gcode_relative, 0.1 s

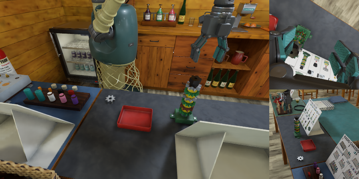R 907 -210 284, -1 0 -100, 64 77 0, 84. Camera 1096 -759 500, -60 53 -60, 66 75 0

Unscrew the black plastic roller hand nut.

G91 G1 X1.6 Y-14.8 Z1.0 A0.3 B-0.1 C-8.1 S75.7
